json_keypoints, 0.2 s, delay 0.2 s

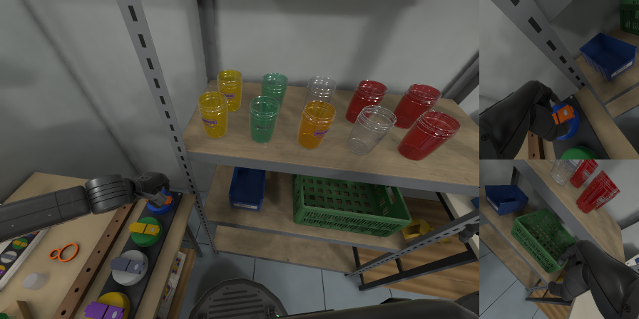R 137 -522 984, 0 -1 -100, 100 0 0, 24, tips 15 19 124, 15 74 126, 6 43 74, -10 40 66, -22 39 60. L 409 202 868, 0 -1 -100, -96 27 0, 24, tips 15 -20 124, 15 -74 125, 7 -43 75, -10 -40 66, -22 -39 59. Base. Camera 72 -9 1428, 64 -7 -76, -11 -99 0
{"right": {"points": [136.5, -521.6, 1104.3, 114.6, -522.3, 984.2, 158.8, -522.2, 984.3], "thumb": [15.2, 19.5, 124.3], "index": [15.3, 74.0, 125.6], "middle": [6.3, 43.3, 74.2], "ring": [-9.8, 40.2, 66.3], "little": [-21.5, 39.2, 59.7]}, "left": {"points": [409.4, 202.5, 987.7, 388.0, 207.7, 867.7, 430.3, 195.8, 867.7], "thumb": [14.7, -19.7, 124.2], "index": [15.2, -74.2, 125.3], "middle": [6.5, -43.3, 74.5], "ring": [-9.8, -39.8, 65.5], "little": [-21.6, -39.1, 59.3]}, "base": [0.0, 0.0, 0.000]}

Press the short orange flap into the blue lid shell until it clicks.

{"right": {"points": [136.1, -521.7, 1104.2, 114.0, -522.3, 984.2, 158.5, -522.3, 984.3], "thumb": [15.1, 20.2, 124.3], "index": [15.7, 74.4, 126.4], "middle": [6.0, 43.4, 74.8], "ring": [-9.9, 40.3, 66.9], "little": [-20.5, 39.0, 59.4]}, "left": {"points": [386.3, 210.4, 991.1, 364.9, 215.6, 871.1, 407.0, 203.7, 871.0], "thumb": [14.7, -19.9, 124.3], "index": [15.2, -74.0, 125.2], "middle": [6.5, -43.3, 74.7], "ring": [-9.9, -40.0, 65.8], "little": [-21.4, -39.1, 59.5]}, "base": [-0.1, 0.0, 0.000]}
